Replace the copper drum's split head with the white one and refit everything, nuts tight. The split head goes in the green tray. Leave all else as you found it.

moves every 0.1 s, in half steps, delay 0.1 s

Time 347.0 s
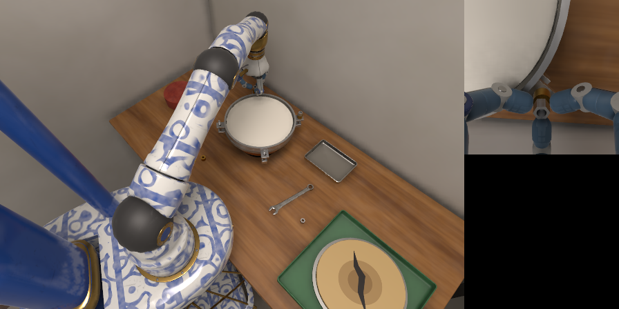C556 R506690442500600500459500591018t500483632i515508632m485509632e483606367

R500500500502382501500
R500500500502382501500
R501500498502382501500
R501498498503384499500
R500498500503386499500t500503500i498499500m502499500
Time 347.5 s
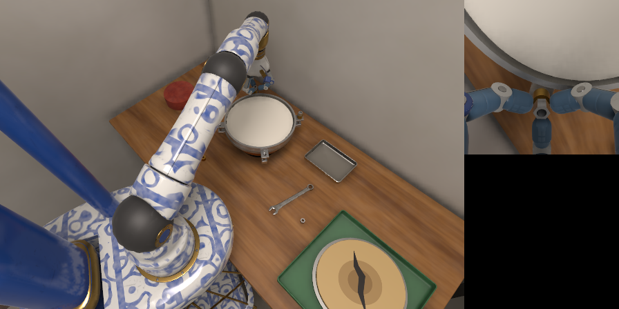C556 R506690442500600500400500491018t500483632i515508632m485509632e488608365

R500498500502398501500t500505500i496498500m504497500
R500500500500420500500
R500500500501456498500t500502500i496498500m500499500
Rt500499500i496498500m500501499
Rt500501500i499500500m502499499
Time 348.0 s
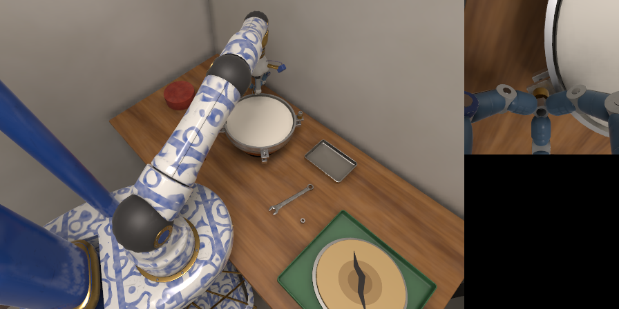C556 R505690442500600500423500436011t500486633i511506632m487507633e489609365

Rt500503498i498499498m506497497
R500500500500508500500t500505497i497498496m507496496
R500500500499550502500
R500498500497594501500m505497497
R500498500498614499500i496498498m505496497
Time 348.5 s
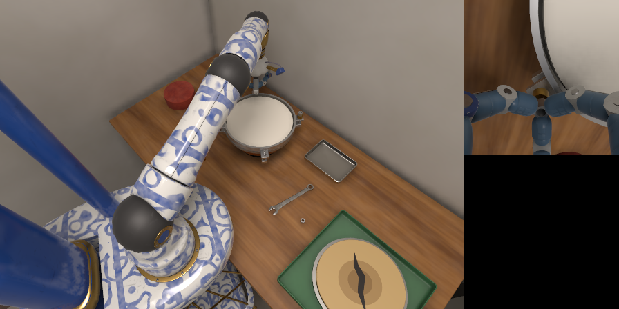C556 R505690442500600500405500468009t500487632i511506631m489507632e488609366

R501500498498618499500i495497497m505496496
R500500500498618499500i494497497m506495496
R500498500498618499500t500505497i494497496
R500498500498618499500
R501500498497618501500
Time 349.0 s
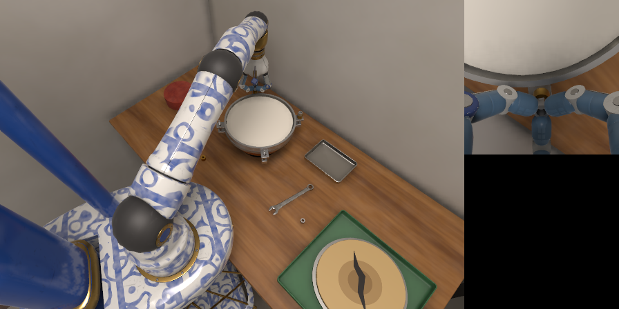C556 R505690442500600500423500563009t500488632i510506632m489507632e485607367

R500500500498618499500t500504497
R500500500498618499500
R501500498498618499500
R501500498498618499500
R501500498498616499500
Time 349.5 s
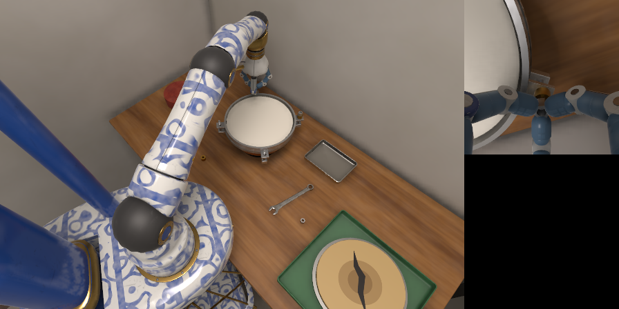C556 R506690442500600500535500594009t500488632i510506632m489506632e480606369

R501500498500616500500
R501500498498616499500
R499500497497616501500
R499502497498618499500
R499502497498616499500
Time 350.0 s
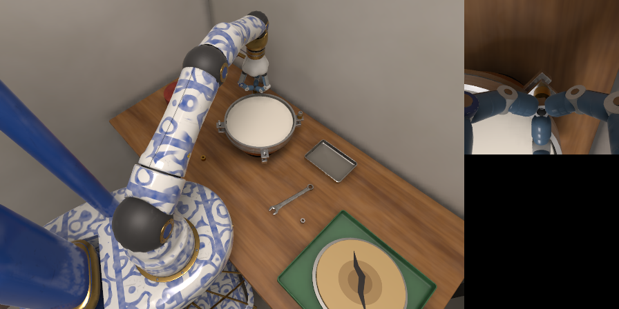C556 R506690442500600500598500520009t500488632i510506632m489506632e477606370

R499502497498616499500
R499502497498618499500
R498502496498616499500
R497502498498614499500t500503498i495497497m504497497
R497502498498600499500t500501499i498499499m501499499
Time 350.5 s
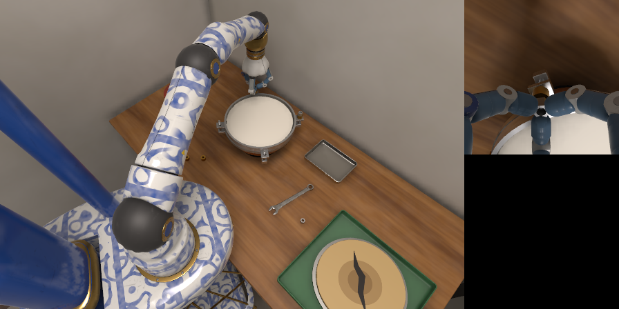C556 R506690442500600500561500421009t500487632i511506631m489506632e472606372

R497502498498580499500t500499500i500501500m499500500
R497502498499546502500t500499500i501501500m499501500
Rt500498500i501501500m498501500
Rt500498500i502502500m497501500
Rt500498500m498501500
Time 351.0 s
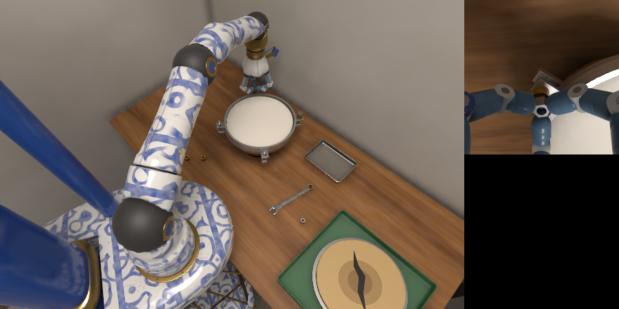C556 R506690442499600500516500401014t500485632i513507632m487507632e471607372

R500500500501492498500
R500500500501450498500
R500498500500406500500m499501500
R502498501502386501500
R502500501502384501500
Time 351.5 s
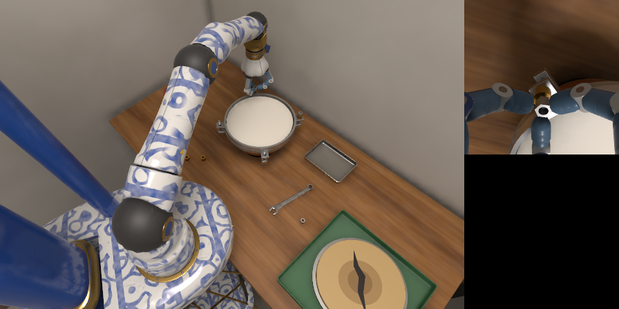C556 R506690442500600500569500427017t500483632i514508632m485508632e472607372

R500498500502382501500
R500498500502382501500
R500498500502382501500t500499500i501500500
R501498498500384500500
R500500500500384500500
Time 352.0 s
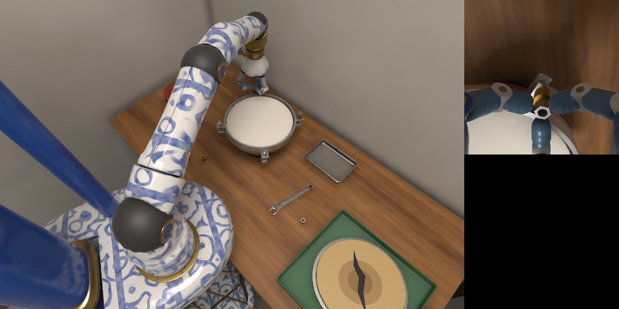C556 R506690442501600500595499531018t500483632i515508632m485508632e476606370

R500500500502382501500
R500498500501382503500
R503498499502384501500
R500500500502384501500
R500498500502382501500
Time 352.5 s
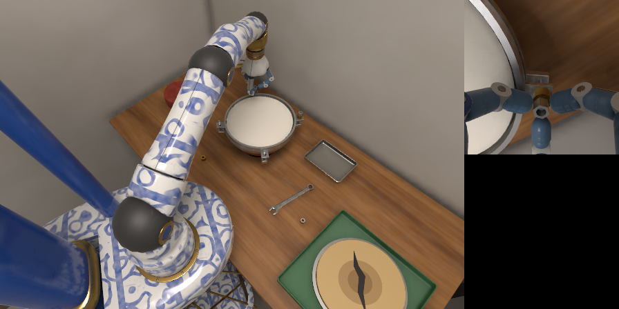C556 R506690442500600500513500599018t500482632i515508632m485508632e481606368

R500498500500382500500
R501500498500382500500
R500500500502384501500
R500500500502384501500
R500500500502382501500
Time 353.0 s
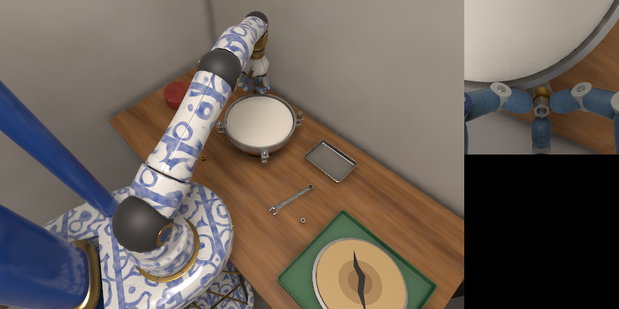C556 R505690442500600500417500555018t500482632i515508632m485508632e485607367

R500500500502382501500
R500498500502382501500
R500498500501386498500t500503500i498499500m502499500
R500500500501400498500t500505500i496498500m504498500
R500500500502420501500m504498500
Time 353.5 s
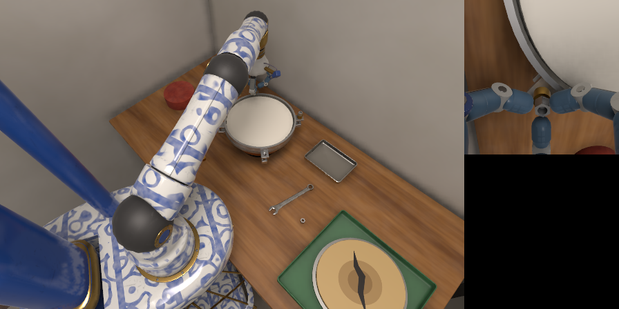C556 R505690442501600500412500453015t500485632i514508632m487508632e488609366

R501500498502454501500t500504500i496498500m504498500
Rt500499500i501501500m502499500
Rt500501499i498499498m503499498
Rt500503498i495497497m505497496
R500500500500508500500i495497497
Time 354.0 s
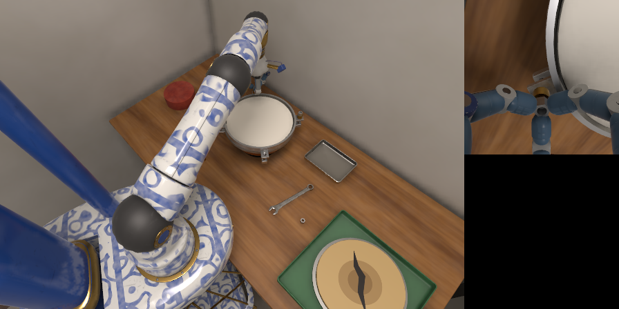C556 R505690442500600500423500436010t500487632i512507632m489506632e489609365

R500500500498550499500
R500498500498594499500
R500498500498614499500t500503498m505497497
R500500500498618499500t500504498i495497497m506497496
R500500500498618499500i494497497
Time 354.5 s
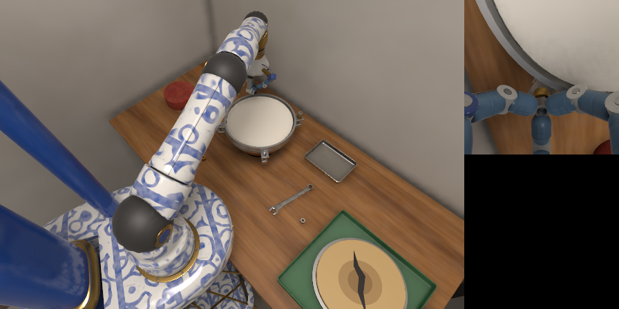C556 R505690442501600500401501513009t500487632i512506632m489506632e486608366

R500500500500618500500t500504497i494497496
R500500500500618500500m506496496
R500500500498618499500
R500500500498616499500
R500500500498618499500
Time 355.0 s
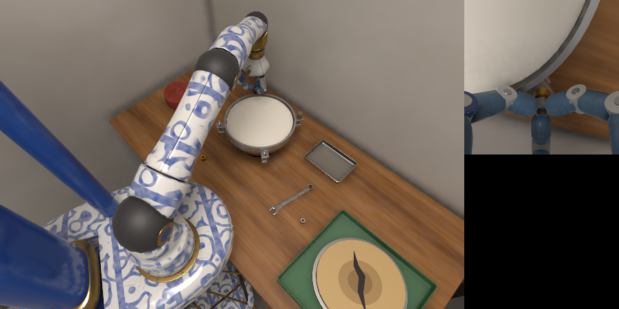C556 R506690442501600500468500595009t500487632i511506632m489505632e482607368

R498500499498618499500
R498500499500618500500
R498500499500618500500
R498500499498616499500
R498500499498616499500
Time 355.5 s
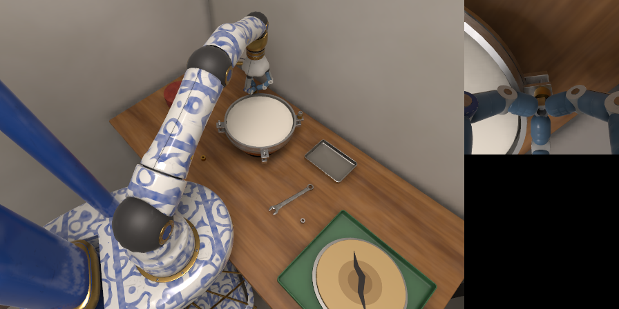C556 R506690442500600500572500569009t500488631i511506631m489506632e478606369

R500500500498616499500
R500500500498618499500
R498502499498618499500
R498502499498618499500
R498502499499616497500
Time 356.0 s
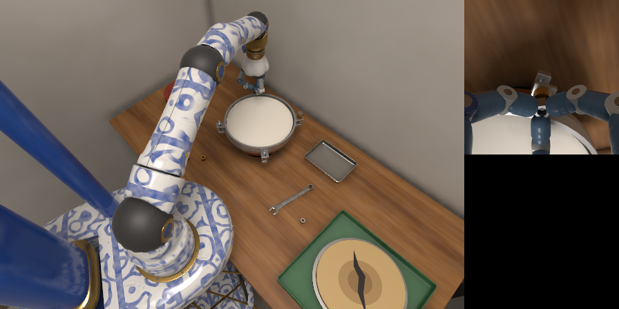C556 R506690442500600499597500475009t500488631i511507631m489506632e475607371

R498502499499616497500
R498502499498614499500t500503499i496497498m505498497
R500502500498598499500t500501499i498499499m502499499
R501502498498580499500t500499500i500501500m499500500
R499502497500546500500i501501500m499500500
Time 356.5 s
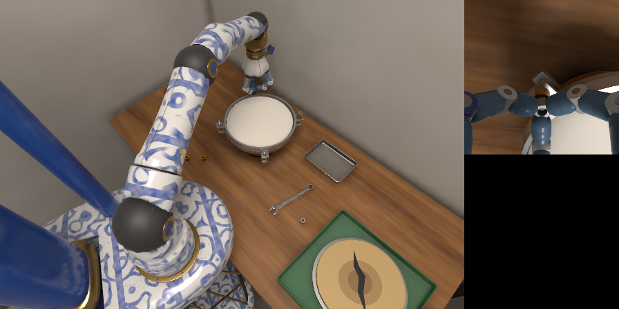C556 R506690442500600500529500404010t500487631i512507632m489506632e471608372

R498502499500514500500t500498500i502501500m498501500
R500500500t500498500i502501500m498501500
Rt500498500m498501500
R501498498500492500500i501501500
R501498498500450500500m498501500
